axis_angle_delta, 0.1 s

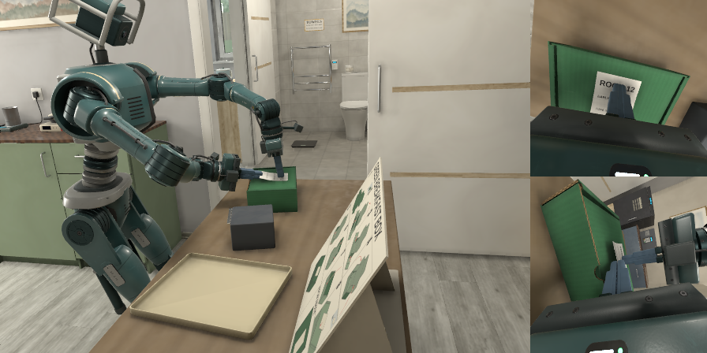R 483 -35 89, 92 30 -24, 25 -1 97, 0. L 555 -33 90, 13 -1 -99, -3 -100 0, 0. Base. Camera 556 -1370 522, -4 95 -31, 100 2 -6

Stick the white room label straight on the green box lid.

right position: -0.8 0.1 0.5; rotation: -0.68 0.73 0.01 0.4; gripper: 1.2
left position: 0.0 0.0 -0.4; rotation: 0.43 0.87 -0.25 0.1
base: 0.0 0.0 0.0
